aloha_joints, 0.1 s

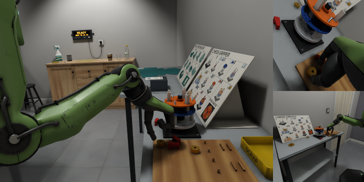R joints -9 17 118 -76 19, 427 -269 49, -3 -10 -99, 97 -23 0, 18, tips 15 24 124, 15 70 125, 6 43 73, -10 41 65. Torso joints 765. Base. Camera 55 -676 352, 56 78 -27, 81 -59 -5
[-0.150, 0.305, 2.061, -1.320, 0.336, 0.19, 0.015, 0.024, 0.124, 0.015, 0.070, 0.125, 0.006, 0.043, 0.073, -0.010, 0.041, 0.065, 0.765, 0.000, 0.000, 0.000]

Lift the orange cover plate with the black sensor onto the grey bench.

[-0.103, 0.317, 2.154, -1.470, 0.368, 0.19, 0.015, 0.023, 0.124, 0.015, 0.070, 0.125, 0.007, 0.043, 0.074, -0.010, 0.041, 0.065, 0.765, 0.000, 0.000, 0.000]
